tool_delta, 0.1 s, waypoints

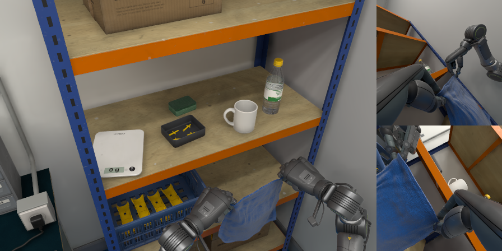R 314 836 776, -10 72 69, -68 -56 48, 0, tips 17 45 148, 20 62 150, 7 54 75, -12 51 66, -26 50 60. L 127 847 670, 49 63 60, -47 77 -42, 0, tips 18 -45 149, 20 -62 150, 7 -53 75, -12 -51 66, -26 -50 60. Camera 1682, -1 62 79, 100 2 0

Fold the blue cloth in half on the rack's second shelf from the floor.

R506492510501501500500t502513495i502486495m500499500r500500500l501500501 L501510508499502500500t501487496i502514495m500500501r500500500l500500500
